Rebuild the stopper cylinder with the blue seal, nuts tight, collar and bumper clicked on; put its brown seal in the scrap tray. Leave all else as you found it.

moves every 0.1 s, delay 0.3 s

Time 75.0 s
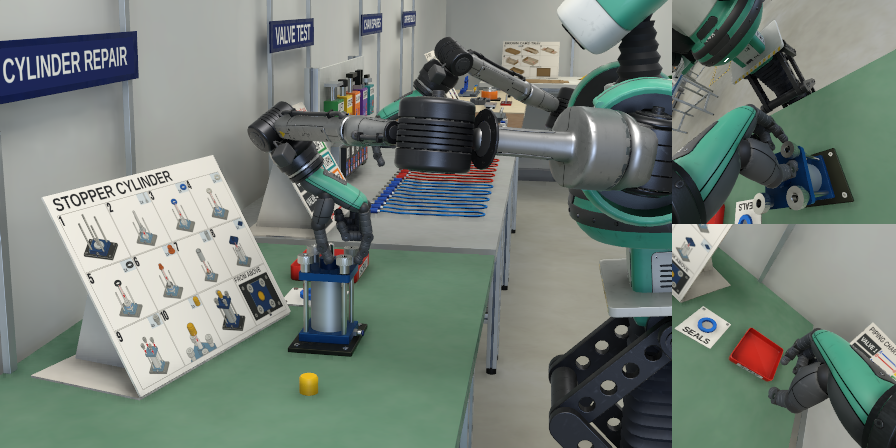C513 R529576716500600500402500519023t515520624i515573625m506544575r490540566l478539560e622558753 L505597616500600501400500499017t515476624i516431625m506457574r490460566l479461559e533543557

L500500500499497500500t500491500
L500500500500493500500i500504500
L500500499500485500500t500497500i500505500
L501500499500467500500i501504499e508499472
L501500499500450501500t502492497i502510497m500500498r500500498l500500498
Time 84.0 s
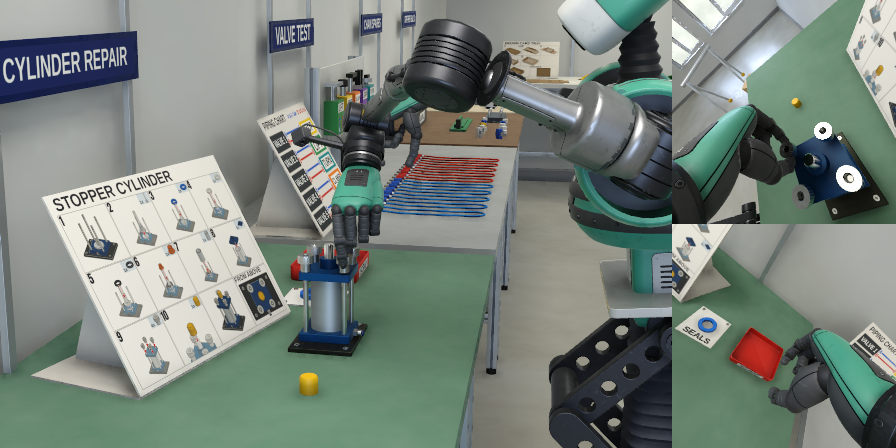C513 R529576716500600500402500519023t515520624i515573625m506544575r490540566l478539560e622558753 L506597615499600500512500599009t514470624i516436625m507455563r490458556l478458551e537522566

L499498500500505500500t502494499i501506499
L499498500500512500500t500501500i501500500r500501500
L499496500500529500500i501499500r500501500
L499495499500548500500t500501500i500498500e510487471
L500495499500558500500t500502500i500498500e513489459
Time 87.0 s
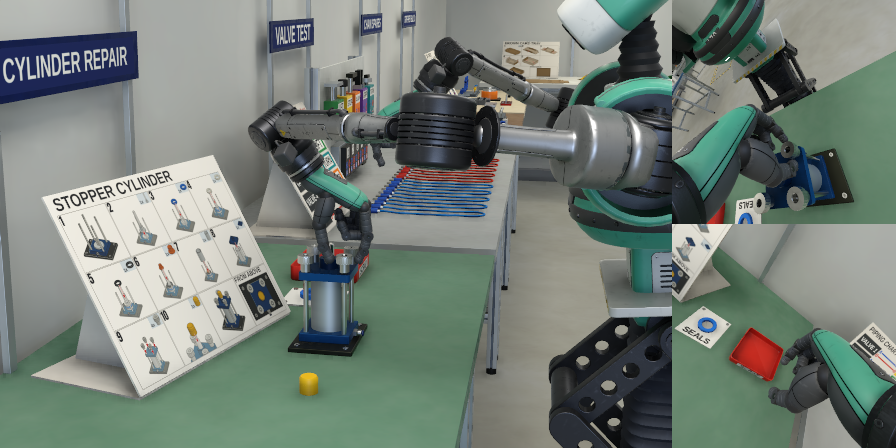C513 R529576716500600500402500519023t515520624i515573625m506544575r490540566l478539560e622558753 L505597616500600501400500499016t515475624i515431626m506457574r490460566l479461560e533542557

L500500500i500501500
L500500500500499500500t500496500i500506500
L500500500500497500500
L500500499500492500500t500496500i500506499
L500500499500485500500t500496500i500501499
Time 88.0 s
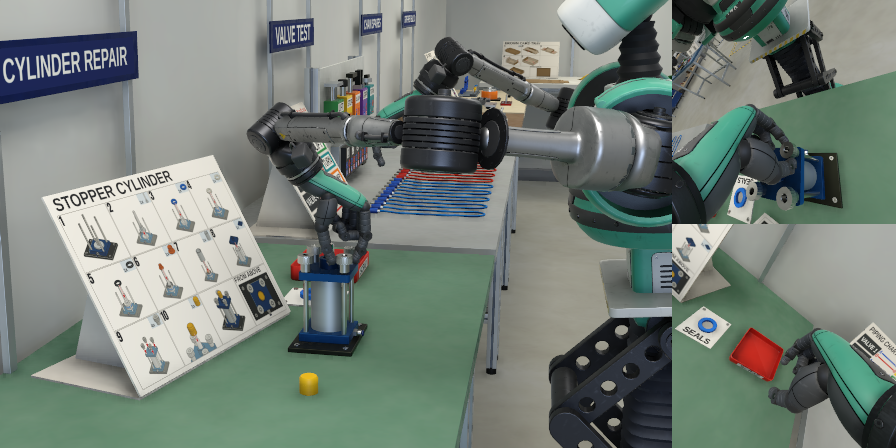C513 R529576716500600500402500519023t515520624i515573625m506544575r490540566l478539560e622558753 L505597615500600499407500464011t514472624i515435626m506457574r490460566l479461560e534542552

L500499498501440500500i503519494m500500497r499500497l501499498
L500499498501446500500m500500497l501499498
L500499498501452501500m500500497r500500497l500500498e524485476
L500499498501455501500
L500499498501458501500m500500497r500499497l500500498e514480492
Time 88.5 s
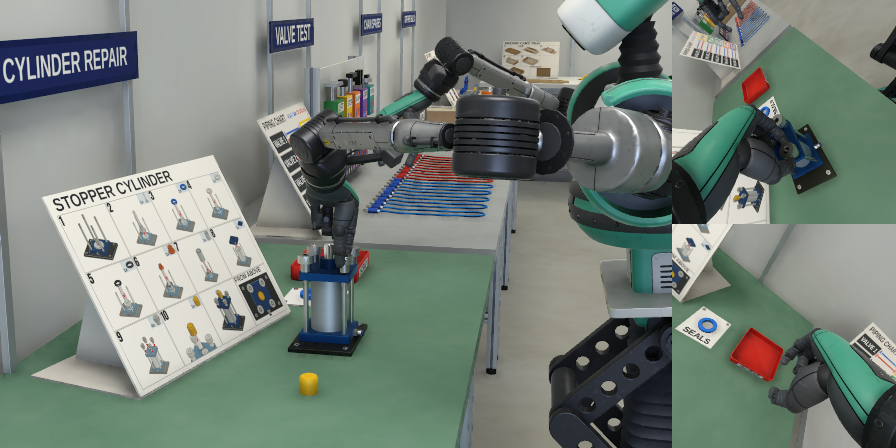C513 R529576716500600500402500519023t515520624i515573625m506544575r490540566l478539560e622558753 L505597615500600499490499401009t514470624i515437626m506456570r490460561l479460555e547539527

L501500499500460500500e507487497
L501500499500460500500m500500497l500499498e500503499
L500499499500456500500e492512504
L500499499500453501500m500499498r500499499l500499499
L500499499499448501500
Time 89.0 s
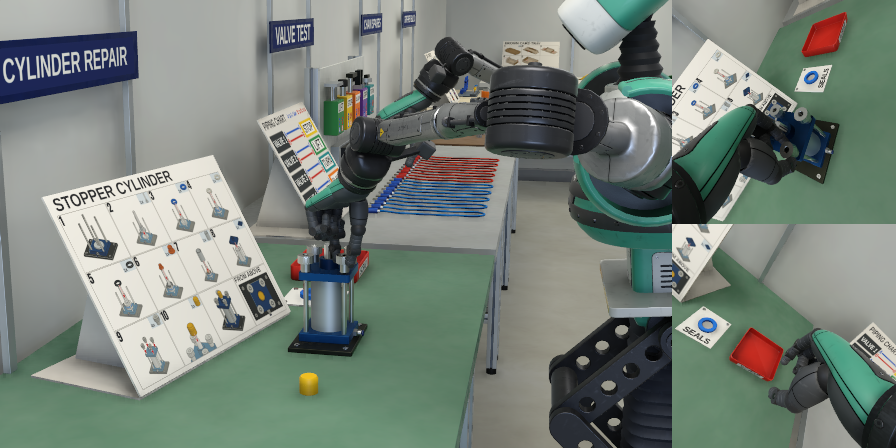C513 R529576716500600500402500519023t515520624i515573625m506544575r490540566l478539560e622558753 L505597615501600500563500423009t515470624i515437626m506456566r490459558l479460553e555532520

L501500500499443500500e473485541
L500499501499440500500m500499499r499499499l500499499
L500499501499439501500e473488555
L501499501499439500500
L501500501499439500500e483493556
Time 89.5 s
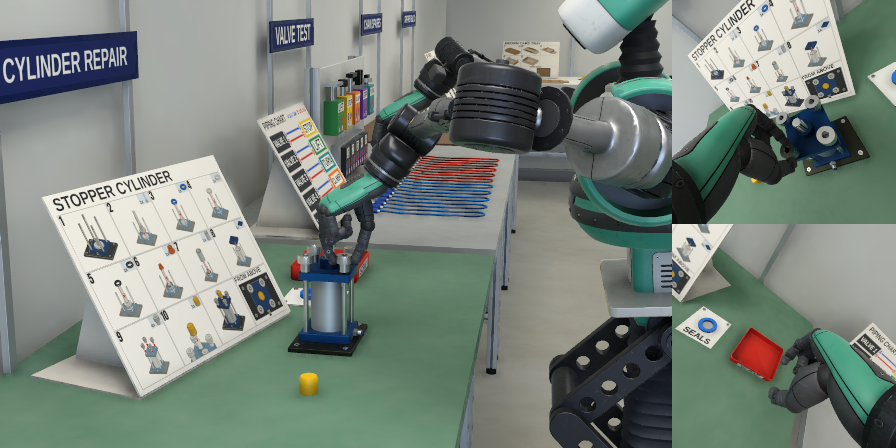C513 R529576716500600500402500519023t515520624i515573625m506544575r490540566l478539560e622558753 L505597614501600501600499506009t515471624i515437626m506455563r490458557l478459551e547532530

L501500502499440499500e493479555
L501499502499441499500e500475551
L501499502499457500500t505482495i503517494r500499500e501486535
L500499502499481500500
L500499501
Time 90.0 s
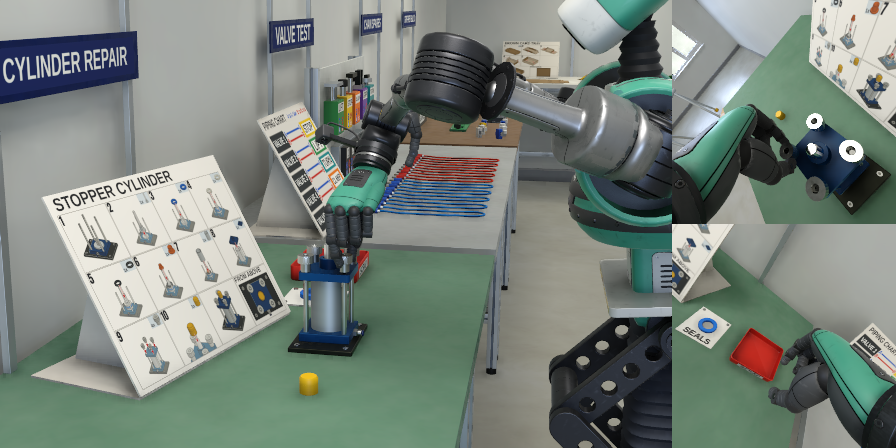C513 R529575715500600500402500519023t515520624i515573625m506544575r490540566l478539560e622558753 L505597614500600501539499592010t514471624i515438626m506455562r489457556l478458551e537525558

hold
Lt503485496i502517495
L499499501500504500500t501493498i501508498
L499498501500511500500t499500500i501500500
L499497500500526500500t500501500i501499500
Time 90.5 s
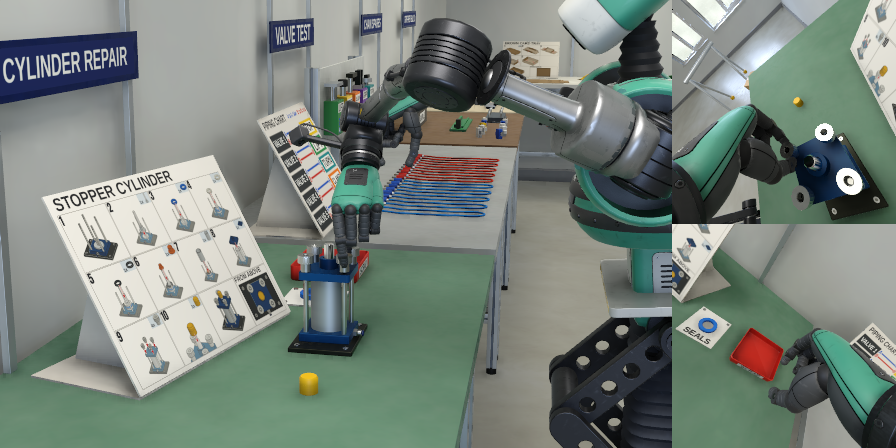C513 R530576715500600500402500519023t515520624i515573625m506544575r490540566l478539560e622558753 L506597615500600500512500599010t515470624i516437626m506455562r490457556l478458551e537522567

L499496499500543500500t500502500i500499500e509487477
L500495499500553500500t500502500i500499500e512488466
L500496499500555500500t500504500i500497500e514492459
L500498498500555500500i500496499m500501505r500502503l501502504e516499452
L500499498500555500500t500502500m500502507r500501503l500501503
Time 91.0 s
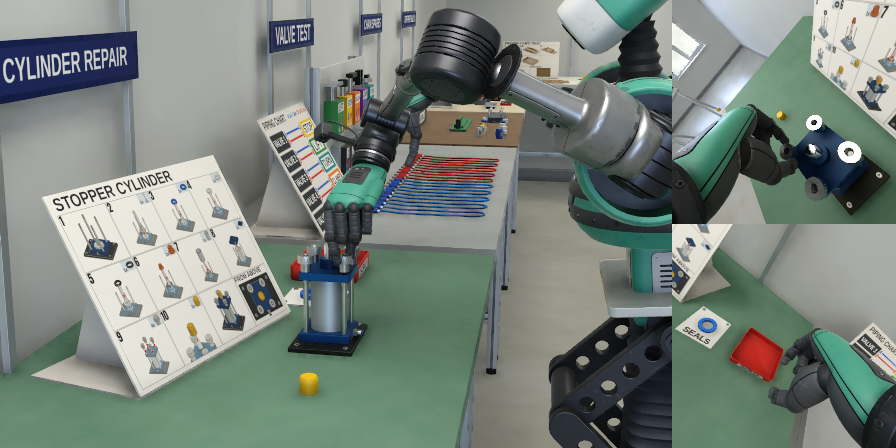C513 R529576716500600500402500519023t515520624i515573625m506544575r490540566l478539560e622558753 L505595615500600500556500583013t515473624i516434626m506455562r490457556l478458551e539519561

L500500498500556500500i499499499m500502507r500502506l501502506e520515448
L499500499500556500500m500501506r500501503l500501503
L500500499500553500500m500500505r500500502l500500503e522518457
L500500499500549500500m500500502r500500502l500500502
L500499500501546500500m500499502
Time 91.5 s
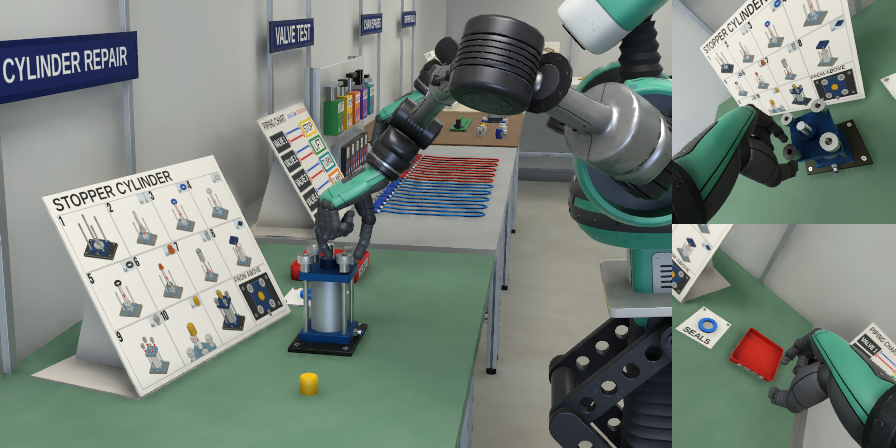C513 R529576716500600500402500519023t515520624i515573625m506544575r490540566l478539560e622558753 L505595615500600500600500495017t515476624i515430625m506457570r490459561l478460555e548520536

L500500500501542500500r500500502
L499499500501540500500r500500502l501500501e501522490
L499500500501541499500l501500501e494530495
L499501500501543499500e488534501
Re501498500 L500500500501544499500r500501501e484529509
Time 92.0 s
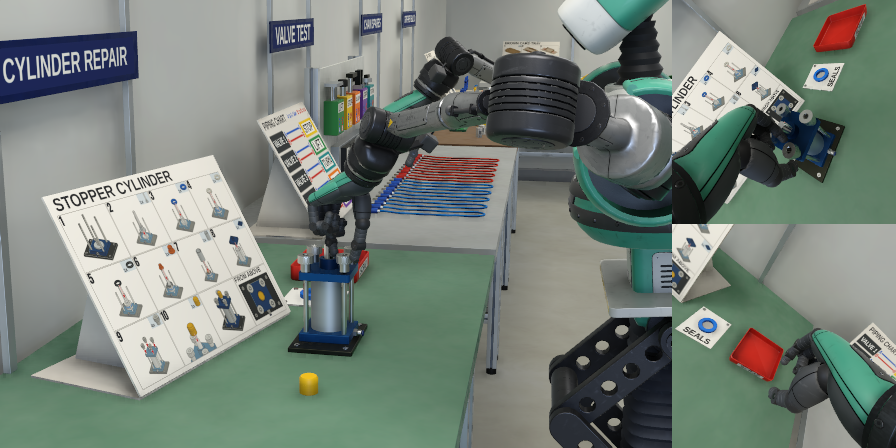C513 R529576716500600500402500519023t515520624i515573625m506544575r490540566l478539560e622558753 L505595615499600499561500421017t515476624i515430625m506457574r490459564l478460558e556529521

L501501501500549499500l500500501
L500499501500553499500
L501502501500555499500e471507539
L501503502500556499500
L501504502500556499500
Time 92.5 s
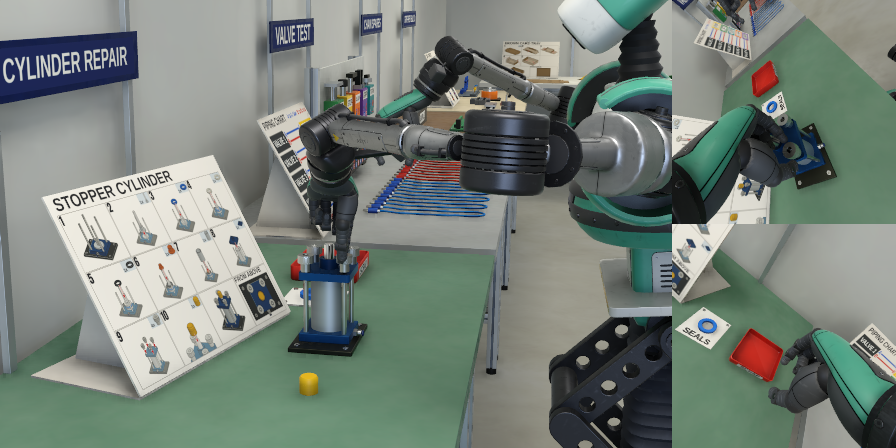C513 R529575715500600500402500519023t515520624i515573625m506544575r490540566l478539560e622557753 L505595615499600499481499402017t515476624i515430625m506456574r490460566l479461559e549543524

L501504501499552499500e480501546
L500502500499533500500
L500500500499512500500
hold
hold
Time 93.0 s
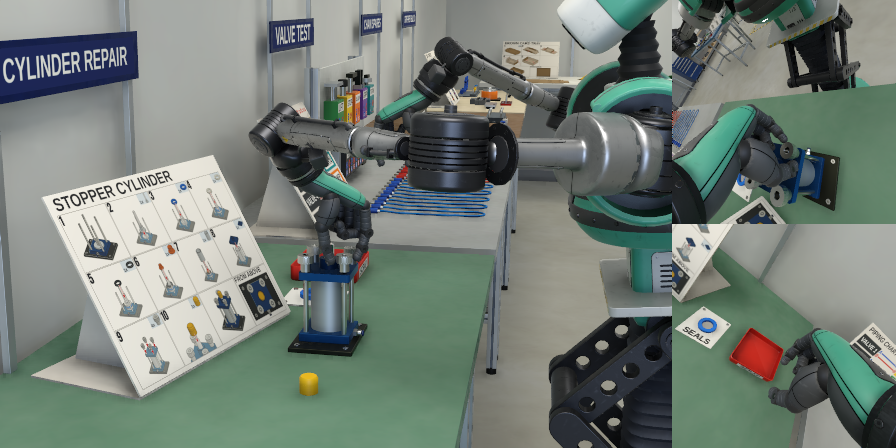C513 R529576716500600500402500519023t515520624i515573625m506544575r490540566l478539560e622558753 L505596615500600501409500460017t515476624i515430625m506456574r490460566l478461560e536546546

hold
hold
L500500500500499500500t500495500i500504500
L500500500500497500500
L500500500500493500500t500495500i500505500
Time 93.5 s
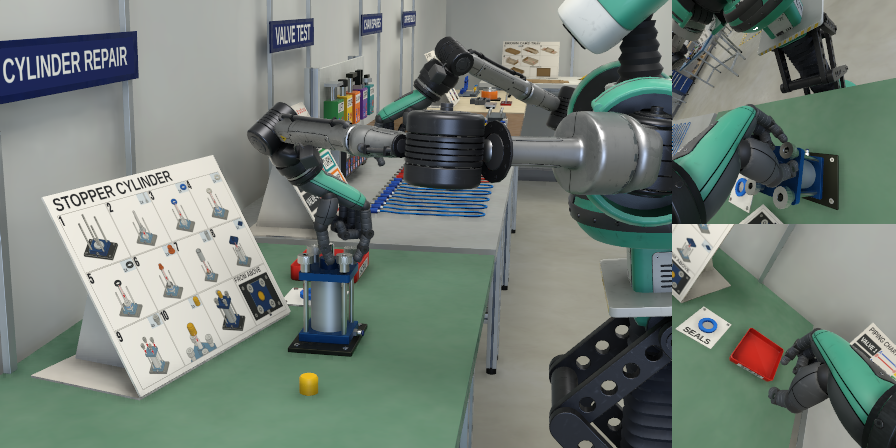C513 R529576716500600500402500519023t515520624i515573625m506544575r490540566l478539560e622558753 L505596615500600500407500463017t515476624i515430625m506456574r490460566l478461560e535546549

L500499500500486500500t500496500i500505500
L501499499500470500500t500501500i500502500
L500500498500454500500t501494498i501505498l500500499e518497460
L500500498500446500500t502487496i502511496m500500497r500500497l500500497
L500499498501444500500t503482495i503516495l501500497
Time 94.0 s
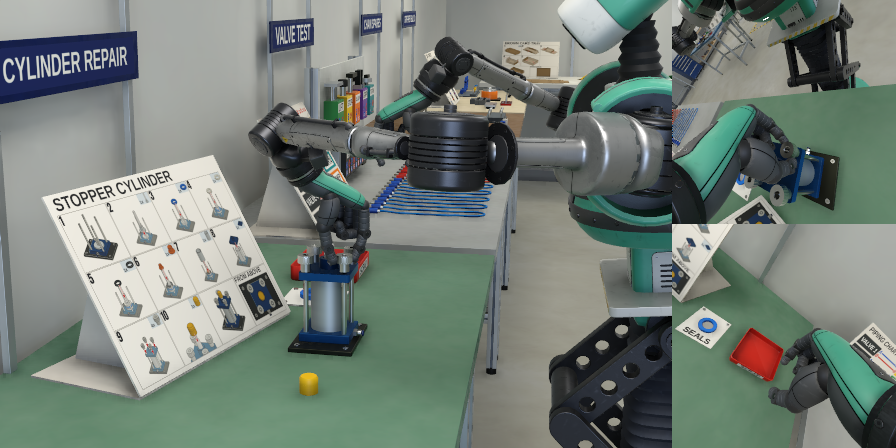C513 R529576716500600500402500519023t515520624i515573625m506544575r490540566l478539560e622558753 L505596615500600500414500448011t514471625i515435626m506456574r490460566l478461560e536546546

L500498499501445500500t503484495m500500497r500500497e528492462
L500499499501447501500m500500497r500500497l501499498
L501499499501451501500t503486496m500500497l501499498
L501498499501454501500m500500497r500500497l500500498
L500499500501456500500m500500497r500499497l500500498
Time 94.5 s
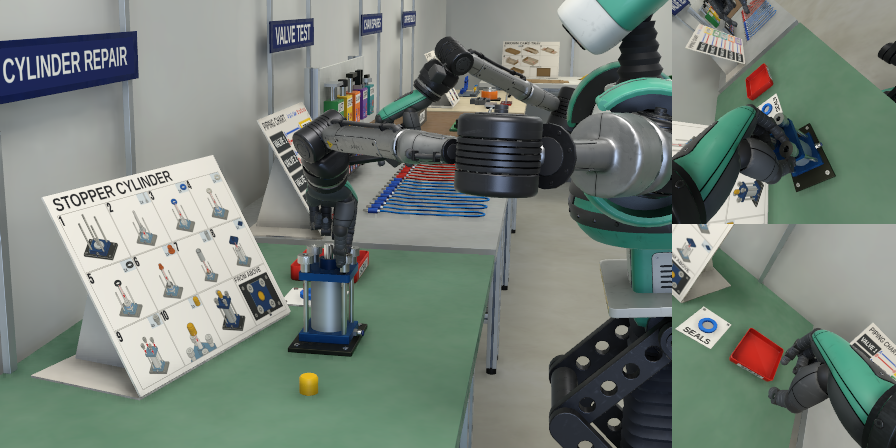C513 R529575716500600500402500519023t515520624i515573625m506544575r490540566l478539560e622558753 L505597615500600499495499400008t514469624i516435625m506456571r490460563l479460557e548544526

L500499500501457500500
L500499500500458501500t504485495i501515495m500500497r500499497l500499498
L500499500499455501500
L500499500499450500500m500500497r500499498l500499498e481488524
L500499500500446500500
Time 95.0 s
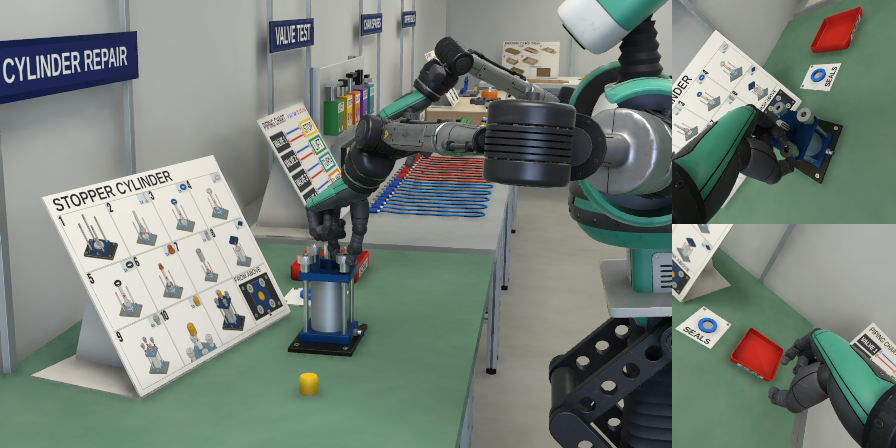C513 R529576716500600500402500519023t515520624i515573625m506544575r490540566l478539560e622558753 L505597615501600501570500429009t514470624i516436625m507456566r490459559l479460554e555540519

L500499501500445501500e473485542
L500499501499445501500t501485495m500499499r500499499
L500499501498444500500
L500500501499444499500e480492554
L501500501499445500500e489477555
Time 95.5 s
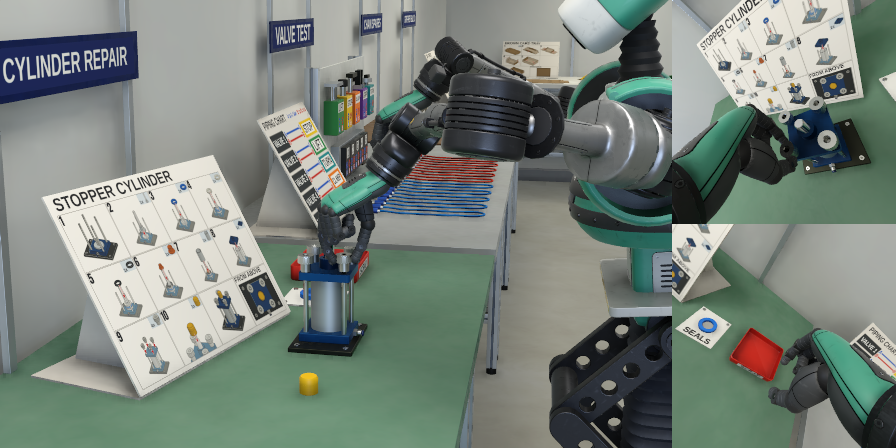C513 R529576716500600500402500519023t515520624i515573625m506544575r490540566l478539560e622558753 L505597614501600502600499505009t517470624i515436625m507456563r490458556l478459551e545534532

L501499501498445500500e498466553
L500498501499444499500e502471549
L500497501499458500500e504480536
L500494500499480500500
Le503493505
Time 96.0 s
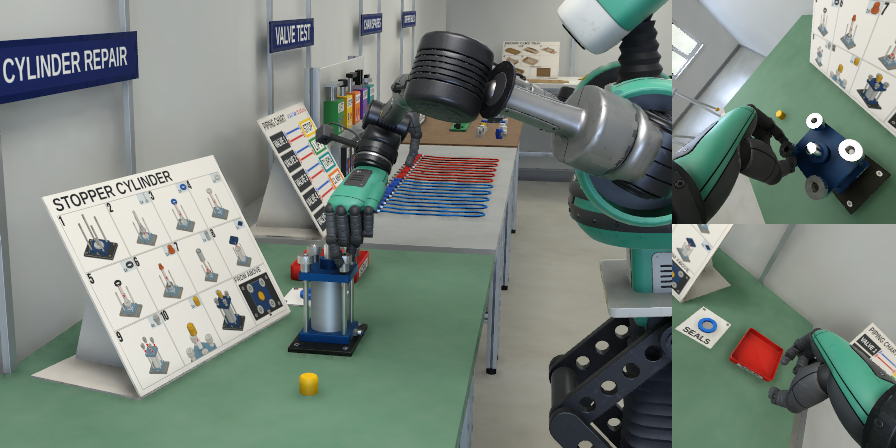C513 R529575716500600500402500519023t515520624i515573625m506544575r490540566l478539560e622558753 L505597615500600501548499588009t515470624i515436625m507455562r490458556l478459551e537525558

L500497499t501488497i502513496r499499500
Lt500493498i501507498
Lt500494499i501506499
Lm500500501
L500492500t501495499i501505499r500500501
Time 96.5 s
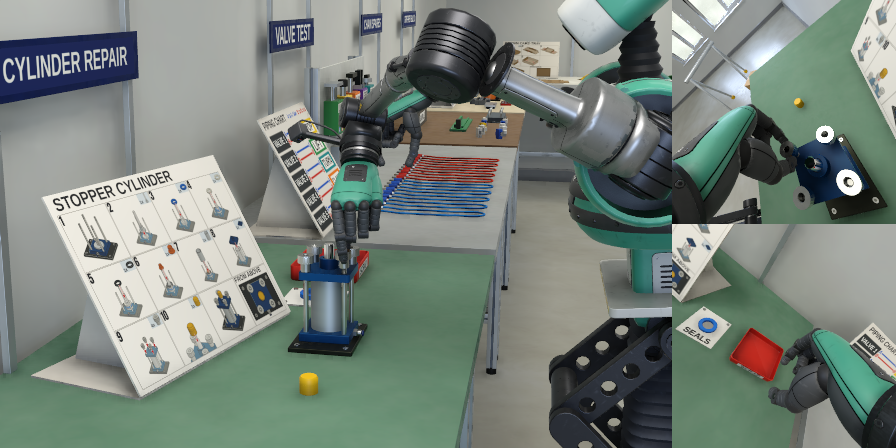C513 R529576716500600500402500519023t515520624i515573625m506544575r490540566l478539560e622558753 L505595615500600500511500599010t516470624i515436625m507455562r490457556l478459551e538519567

L500480499m500500502l501500501
L498477492500511500500r500501501
L495484483500529500500t500496499m500500502r500501501e511486470
L492494476500542500500t500495499e514490456
L491501473500547500500t500494499i501506498e517497446
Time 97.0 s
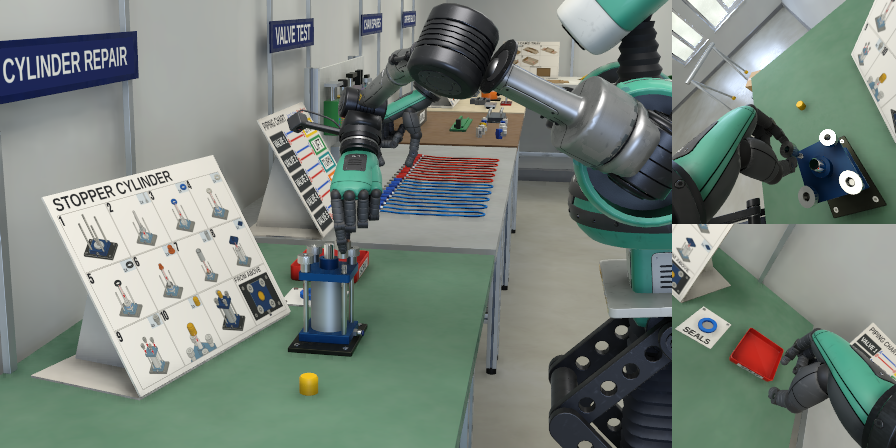C513 R529576716500600500402500519023t515520624i515573625m506544575r490540566l478539560e622558753 L505590615500600500513500599010t516471624i515435625m507455564r490457557l478459552e539517567

L490511472500549500500t500493498i501507498m500500499e519508440
L490523472500550500500t501491498i501508498r500499499l500500499e518530432
L491533473500551500500t501490497i501509497m500500498e520553429
L492537474500550501500t501490497i501510497r500499498e529558433
L494541479500543501500e529553450
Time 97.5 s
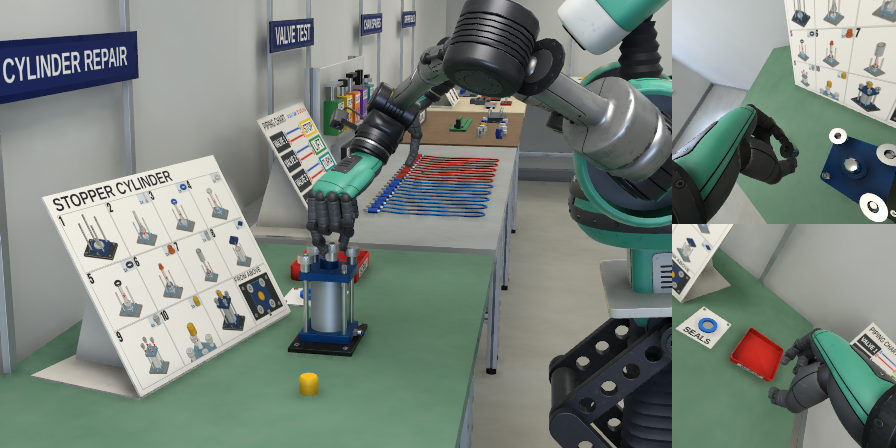C513 R529576716500600500402500519023t515520624i515573625m506544575r490540566l478539560e622558753 L501591602500600500581499559010t515471624i516436625m507455565r490458558l478459552e547515543

L496544487500533501500e520540471
L498542494500521501500
L499537498501511500500
L499531500501505500500e499515499
L500527499
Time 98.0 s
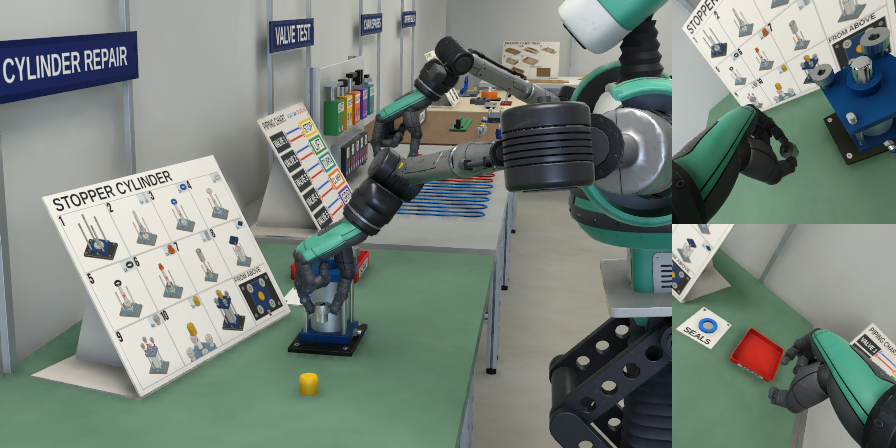C513 R530576715500600500402500519023t515520624i515573625m506544575r490540566l478539560e622558753 L497611591500600499599500487010t516470624i515436625m507455563r490457556l478459551e559540515

L501519499
Lt500492498i501508498
Lt500496499i501505499
Lt500497499i501504499m500500502r500501501l501500501
L500500500r500501502l501501502
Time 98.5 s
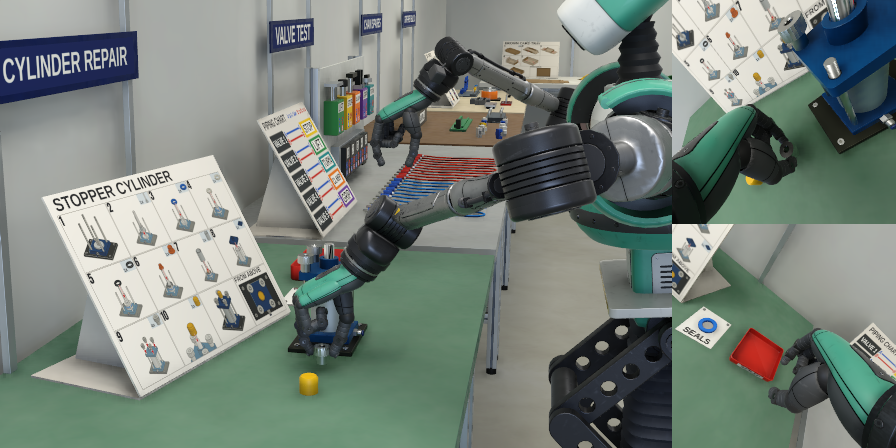C513 R529576716500600500402500519023t515520624i515573625m506544575r490540566l478539560e622558753 L497625591500600500598500480010t516470624i515436625m507455563r490457556l478459551e558547515

L500501500i500504499m500501503r500501503
L500503500
L500504500
L500505500
L500505500
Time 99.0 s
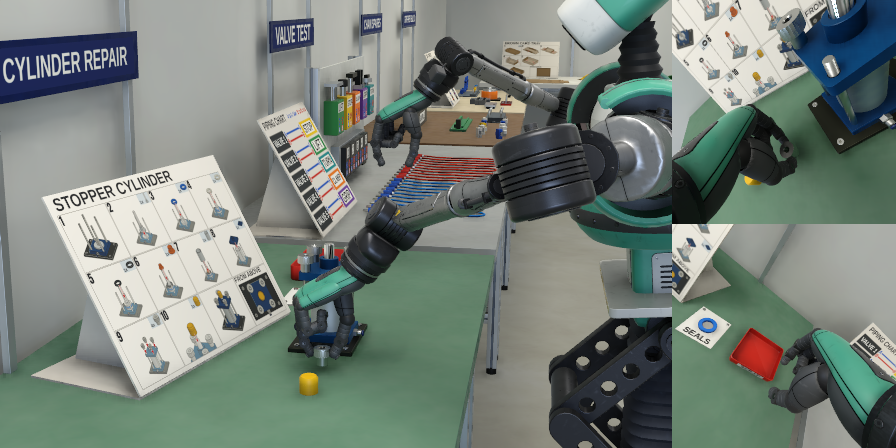C513 R529576716500600500402500519023t515520624i515573625m506544575r490540566l478539560e622558753 L497626591500600500598500480010t515471624i515435625m507456565r490458558l479460553e558547515

L500504500
L500499500
Lt501495499
hold
hold
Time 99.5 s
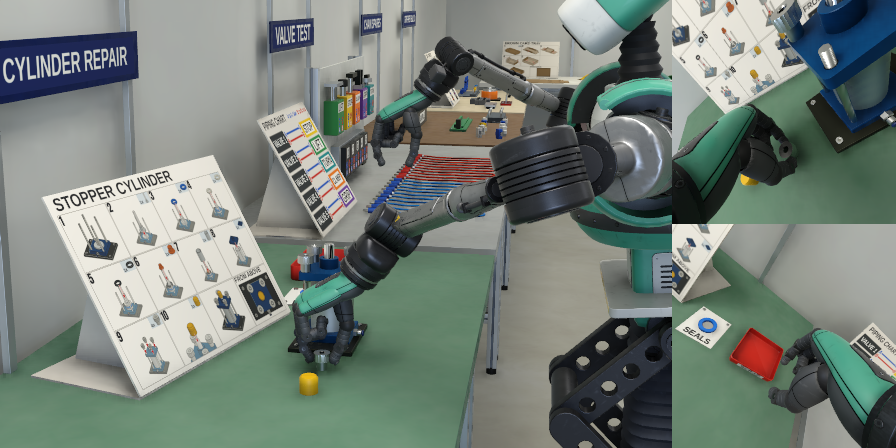C513 R529576716500600500402500519023t515520624i515573625m506544575r490540566l478539560e622558753 L497628591500600500598500480010t515471624i515436625m507456566r490458559l479460553e558548515

hold
hold
Lt500497500i501503500
Lt500499500i500501500
Lt500501500i500499500
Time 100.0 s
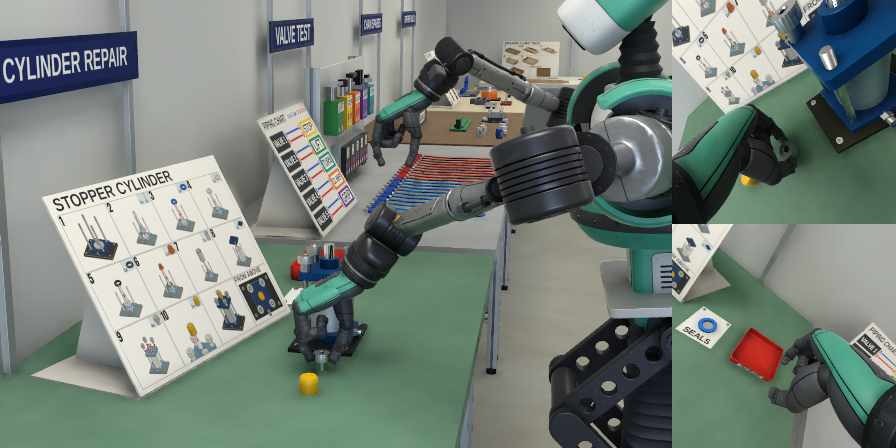C513 R529576716500600500402500519023t515520624i515573625m506544575r490540566l478539560e622558753 L497627591500600500598500480010t515471624i515435625m507456566r490458559l479460553e558548515

Lt500501500
Lt500502500i500498500
Lt500503500i500497500
Li500498500
Li500498500m500500502r500500502l500500502
L501499500t500501500m500500505r500502503l500500503
